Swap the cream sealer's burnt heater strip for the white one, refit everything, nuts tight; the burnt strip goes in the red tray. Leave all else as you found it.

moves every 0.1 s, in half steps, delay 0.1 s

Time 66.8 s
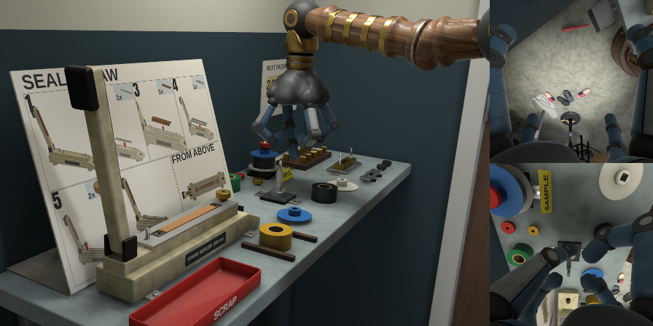C515 R535570525501600499533499406014t500500678i532500636m500534634r467500635e609501453 L428521347500600500530500595195t500610679i610500679m500390679r390500679e518459401

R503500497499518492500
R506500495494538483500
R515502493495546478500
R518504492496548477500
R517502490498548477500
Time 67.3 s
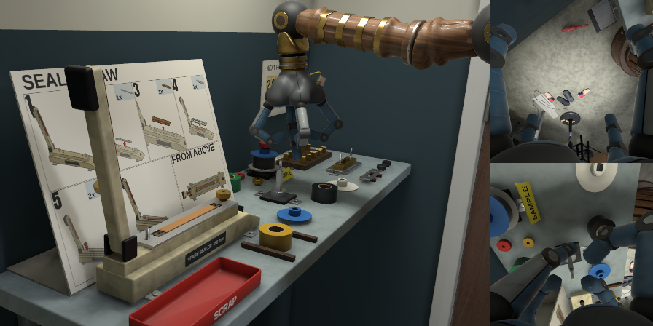C515 R537570524513599495505494400014t500500679i534500632m500534632r466500633e611501463 L428521347500600500530500595195t500610679i610500679m500390679r390500679e517459401

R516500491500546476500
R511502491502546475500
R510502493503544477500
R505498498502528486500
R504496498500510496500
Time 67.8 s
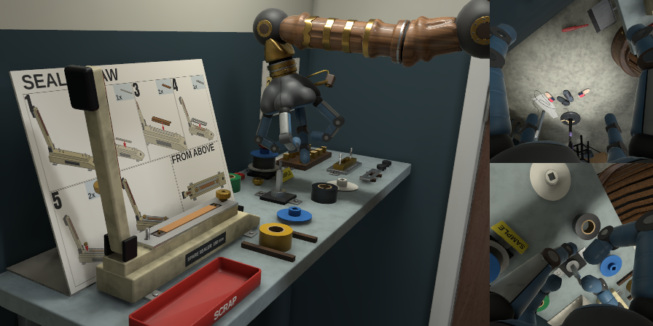C515 R540571522531594488462501408014t500500679i534500632m500534632r466500633e611499480 L428521348500600500530500595195t500610679i610500679m500390679r390500679e518459401

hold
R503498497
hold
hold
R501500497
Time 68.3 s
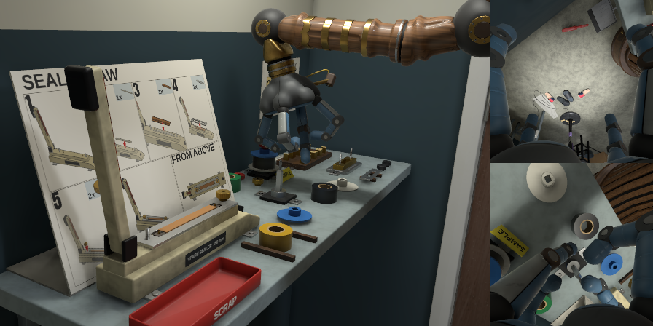C515 R540571522531594487460501408014t500500679i534500632m500534632r466500633e610498482 L428521347500600500530500595195t500610679i610500679m500390679r390500679e518459401

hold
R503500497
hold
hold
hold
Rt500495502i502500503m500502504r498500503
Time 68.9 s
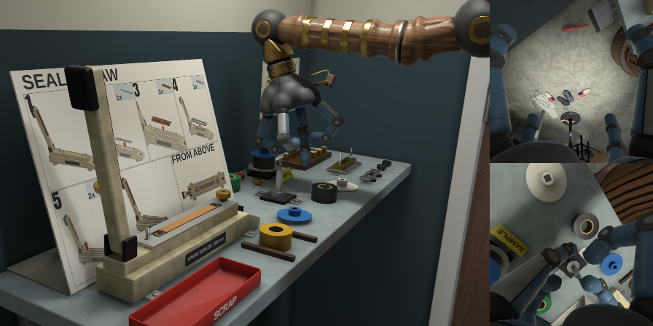C515 R540571522531594487460500408014t500500679i534500632m500534632r466500633e610498481 L428521348500600500530500595195t500610679i610500679m500390679r390500679e518459401

Rt500463511i516500523m500516524r484500523
Rt500423510i554500540m500554541r446500540
Rt500394490i582500531m500583530r415500529
Rt500409473i580500505m500583504r422500506
Rt500448475m500553487r452500490
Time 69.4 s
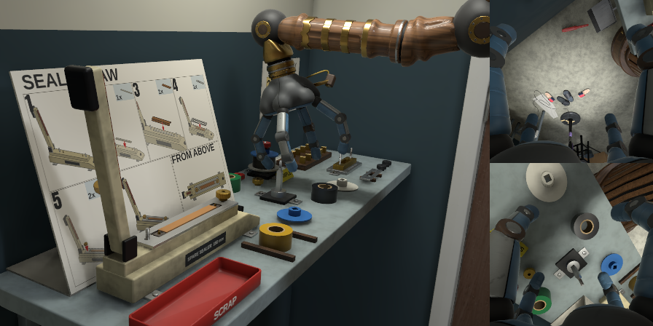C515 R540571522531594487460501408179t500403683i601500675m500601675r398500674e610498481 L428521348500600500530500595195t500610679i610500679m500390679r390500679e518459401

Rt500478485i522500490r480500491
Rt500490493i511500494m500508495r489500494
Rt500495496
Rt500497497
hold
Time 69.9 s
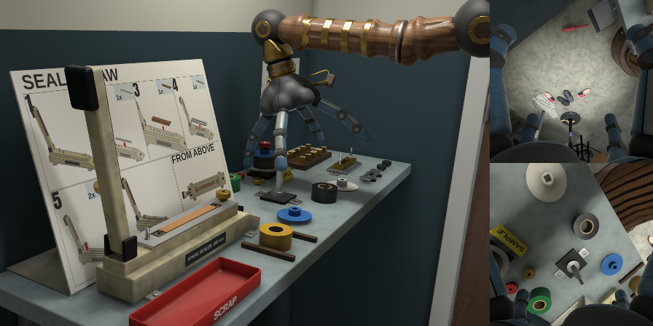C515 R540571522531594487460500408195t500364660i638500662m500638662r364500662e610498481 L428521348500600500530500595195t500610679i610500679m500390679r390500679e518459401

R501514497t500499499
R499532498497500499500
R500538500
R503534501
R507522497
